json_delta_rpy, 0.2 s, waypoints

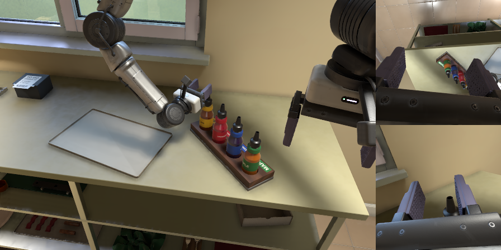R 12 -128 219, -94 26 21, 27 96 1, 48. L 483 234 457, 0 0 -100, 0 -100 0, 94. Base. Camera 849 169 718, -74 -31 -60, -40 92 2

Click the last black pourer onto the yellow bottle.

{"right": {"position": {"x": 25.8, "y": -86.2, "z": 32.8}, "rotation": {"roll": -0.1, "pitch": 0.3, "yaw": -0.1}, "grip": 0.94}, "left": {"position": {"x": 0.0, "y": -0.4, "z": -0.4}}, "base": {"forward": -0.1, "left": 0.1, "turn_left": 0.0}}
